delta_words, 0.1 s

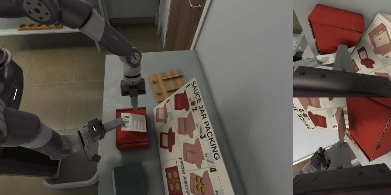R -103 590 215, 82 28 50, -31 95 -2, 0. L -45 598 288, 4 88 -47, 99 1 11, 0. Base. Camera 734, 1 87 49, 100 -1 0

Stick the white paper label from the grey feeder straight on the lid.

R left 8 down 21 ccw 1 close 1 L right 2 down 3 near 11 B500500500
